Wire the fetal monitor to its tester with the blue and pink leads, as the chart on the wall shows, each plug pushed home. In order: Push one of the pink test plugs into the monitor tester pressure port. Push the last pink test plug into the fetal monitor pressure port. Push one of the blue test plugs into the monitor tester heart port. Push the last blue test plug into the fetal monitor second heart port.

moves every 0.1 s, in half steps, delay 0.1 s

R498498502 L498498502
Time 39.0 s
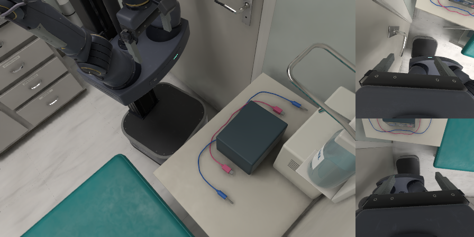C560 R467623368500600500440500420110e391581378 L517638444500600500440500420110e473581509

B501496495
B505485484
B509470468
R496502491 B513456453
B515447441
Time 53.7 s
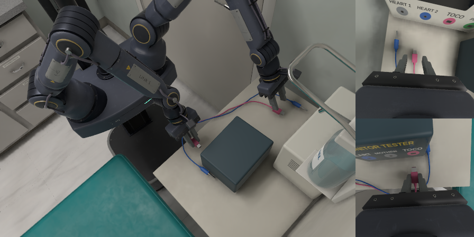C560 R484721340529591470428500430017e427600361 L562720371531591471433499426040e513603419

L496544501
L496532499
L498516502
hold
hold
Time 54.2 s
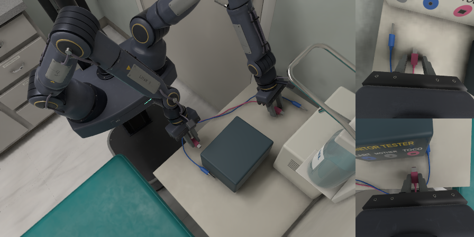C560 R484721340529591470428500430017e427600361 L562728371532590472434500425040e515606413

L498498500500500500460
hold
hold
hold
hold
hold
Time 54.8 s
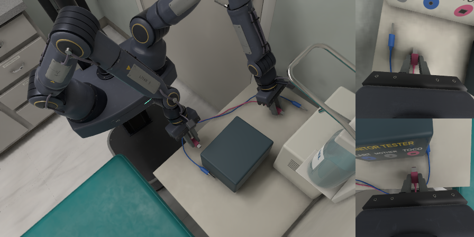C560 R484721340529591470428500430017e427600361 L562728371532591472434500425018e515607413

hold
hold
R500498498 L498476502
R503498495 L496456497
R504498491 L497450475500502500500
R506500489500498498500 L498462451500506500500
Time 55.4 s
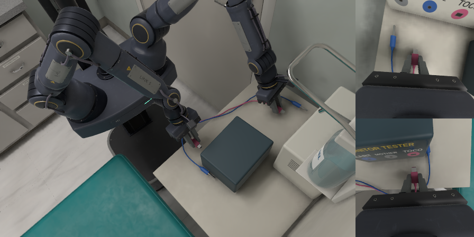C560 R484721340529591470428500430017e427600361 L562724371532590472434500425017e513604415

R509500487 L498480430500508500500
R509498487 L497494424500510500500
R506498489 L495500422500510500500
R506498491 L497500422500510500500
R504498493 L496500428498510500500
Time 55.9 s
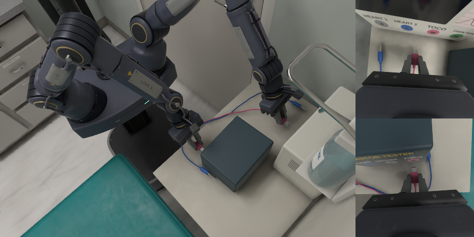C560 R487721336530591470429500430017e427601357 L562720352529591470429500430017e513606407

R504498493 L498498440498508498500
L497498467
L496498487
L498498500500500500500
hold
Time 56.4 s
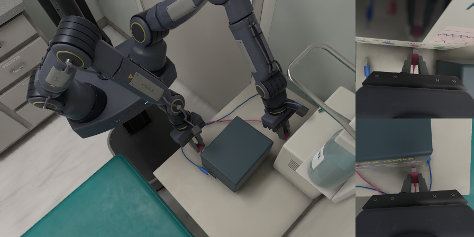C560 R488721335530591470429500430017e428602356 L562720342529590468426500433017e514609402

hold
R503500496 L500498498
R505500495 L505496495
R506498493500498500500 L507498493
R504498493 L506498493
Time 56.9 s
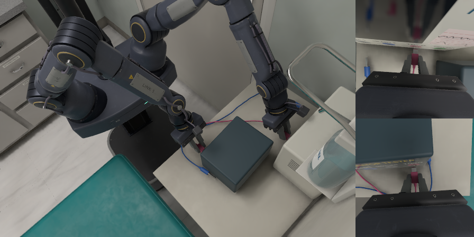C560 R489721334530591470429500430017e428602355 L563720341528590468425500433017e514609402

R506498491 L504498493
R508498491 L506496491
hold
hold
hold
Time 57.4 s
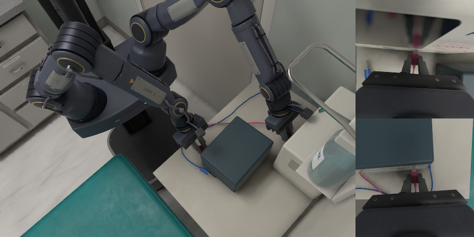C560 R490721333530591471430500429017e428603352 L564720339528591469425500433017e515611402

hold
hold
hold
R508500491498500498500 L508498489
R513500486 L514498482496500497500
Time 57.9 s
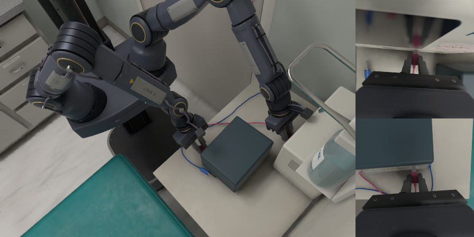C560 R490721333530591471430500429017e428603352 L564720339528591469425500433017e515611402

R516500483496500497500 L517498479
R518500481 L519498477
R516500483 L517496479
L514496482495500495500
hold
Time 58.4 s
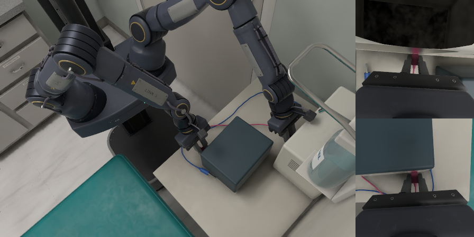C560 R492721331530591470429499429017e429604351 L566720338527591469425500433017e516613401

hold
hold
hold
R503498495500500498500 L506496493496500497500
R498498502 L498496502498500498500
